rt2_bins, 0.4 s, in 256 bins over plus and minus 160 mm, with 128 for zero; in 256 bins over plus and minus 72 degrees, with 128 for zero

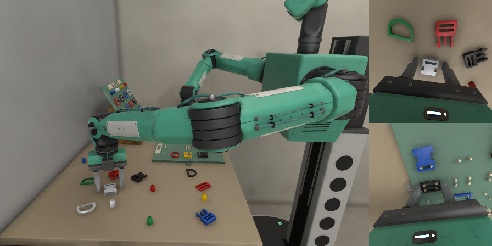R 477 -234 25, 0 0 -100, 0 100 0, 48. L 734 225 15, 1 1 -100, -95 -33 -1, 60. Base. Camera 493 850 453, 0 -95 -33, -100 -1 2

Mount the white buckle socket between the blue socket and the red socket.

0 128 129 126 128 128 128 167 128 128 128 128 128 128 116 128 128 128
